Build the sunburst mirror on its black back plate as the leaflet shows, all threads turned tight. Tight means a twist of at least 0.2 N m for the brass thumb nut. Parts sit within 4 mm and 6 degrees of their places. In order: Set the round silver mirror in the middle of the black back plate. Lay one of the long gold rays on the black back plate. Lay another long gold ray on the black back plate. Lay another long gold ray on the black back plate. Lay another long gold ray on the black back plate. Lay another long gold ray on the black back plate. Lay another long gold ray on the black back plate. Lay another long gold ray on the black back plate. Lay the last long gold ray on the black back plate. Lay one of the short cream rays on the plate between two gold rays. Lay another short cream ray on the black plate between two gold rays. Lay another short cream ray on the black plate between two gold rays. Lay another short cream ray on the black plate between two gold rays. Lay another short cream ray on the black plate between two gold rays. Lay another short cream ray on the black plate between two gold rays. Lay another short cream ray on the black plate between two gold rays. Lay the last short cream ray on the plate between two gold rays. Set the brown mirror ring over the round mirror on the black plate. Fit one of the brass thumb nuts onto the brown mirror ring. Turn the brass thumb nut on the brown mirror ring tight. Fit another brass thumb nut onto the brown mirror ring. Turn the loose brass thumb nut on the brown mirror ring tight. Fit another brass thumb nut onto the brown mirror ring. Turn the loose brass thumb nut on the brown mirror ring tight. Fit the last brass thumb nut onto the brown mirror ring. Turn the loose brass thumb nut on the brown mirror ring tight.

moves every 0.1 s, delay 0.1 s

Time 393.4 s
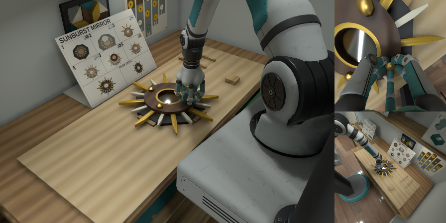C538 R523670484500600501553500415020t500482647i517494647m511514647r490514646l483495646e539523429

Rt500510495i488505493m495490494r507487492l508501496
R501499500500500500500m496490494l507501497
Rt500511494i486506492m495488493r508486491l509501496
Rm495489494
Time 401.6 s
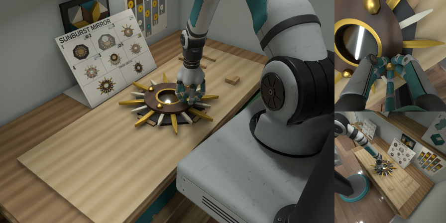C538 R523670484500600500558500419020t500483646i516494646m511515646r490515646l483494646e540523429

hold
hold
Rt500507497i491502495m493493495r505491495l510502495
R501499499500499500500t500502499i498501499m498498499r501498499l502500499
R501499499500497500500t500499500i501500500m500501500r500501500l499500500
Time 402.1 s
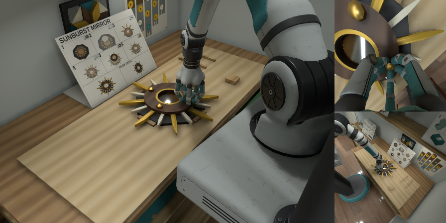C538 R523670484500600500547500412020t500483646i516494646m511515646r490515646l483494646e540523429

R500500499500495500500m500501500r500501500
R500500499500488500500t500499500m500501500
R501500499500479500500i501499500m501501500r500501500l499500500
R501500499500468500500t500496500i503498500m502503500r499504500l496499500
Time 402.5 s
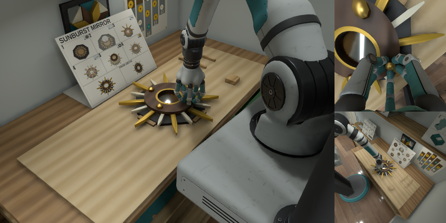C538 R523670484500600500556500417024t500481647i518495647m512517646r488516647l481494646e540523429

R501499499500458500500t500491500i508496500m505506500r496508500l492498500
R500499499500452500500t500490500i509496500m504505500r495508500
R500499499500450500500i506498500m502503500r496505500l496499500
R500499499500450500500t500499500i502500500m501501500r499501500
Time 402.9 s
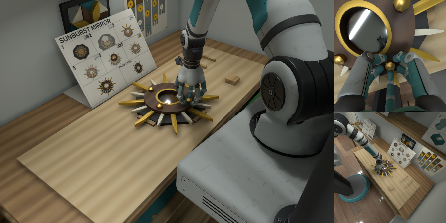C538 R523670484500600500593500462038t500473647i525491646m515521646r485522646l475492646e540523429

R501499499500450500500
R501499500500449500500t500502500
R501499500500449500500r500499500
R500499499500449500500
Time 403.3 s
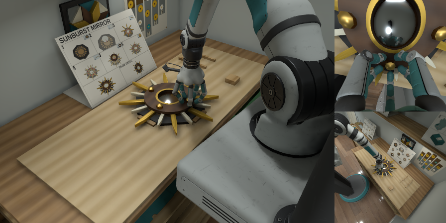C538 R523670484500600500593500538040t500472647i527491646m516522646r484523646l474492646e540523429

R500499499500449500500
R500499499500450500500
R501499499500450500500
R501499499500449500500
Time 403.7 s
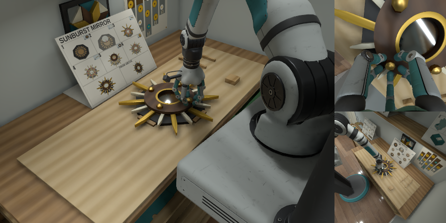C538 R523670484500600500540500592039t500473647i527491646m516522646r484522646l474492646e539523429

R501499500500449500500
R500499500500449500500
R500499499500449500500
R500499499500450500500
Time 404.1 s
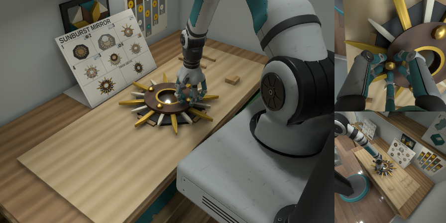C538 R523670484500600500464500593039t500473647i527491646m516522646r484522646l474492646e540523429

R501498499500450500500
R501499499500449500500
R500499499500449500500
R500499499500449500500
